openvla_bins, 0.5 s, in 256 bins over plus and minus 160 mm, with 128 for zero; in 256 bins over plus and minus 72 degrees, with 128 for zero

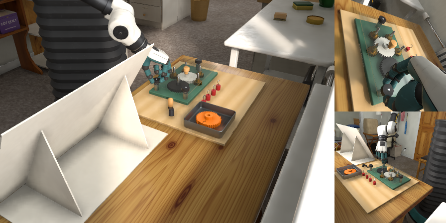R -38 -108 1039, -1 83 56, 95 -16 26, 15, tips 11 33 123, 26 62 124, 8 63 124, -9 40 61, -21 40 55. Base. Camera 550, 1 -83 -56

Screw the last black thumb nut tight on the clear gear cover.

128 127 129 128 167 153 8 127 104 140 130 140 133 128 140 134 128 128 126 128 129 126 128 128 128
